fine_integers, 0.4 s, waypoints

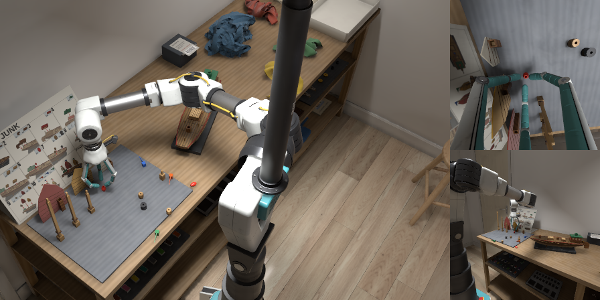R 602 -64 57, 0 0 -100, -66 75 0, 22, tips 0 -18 199, 15 9 199, -15 9 199. Base. Camera -233 734 1524, 27 -59 -76, -89 -46 5
60210,-6376,5652,11058,-29351,26,2202,0,-1796,19944,1485,853,19930,-1486,855,19930,0,0,0

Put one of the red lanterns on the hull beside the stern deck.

59967,-6426,2741,11199,-29338,-7,2209,0,-1743,19958,1511,877,19940,-1518,864,19939,3,10,2
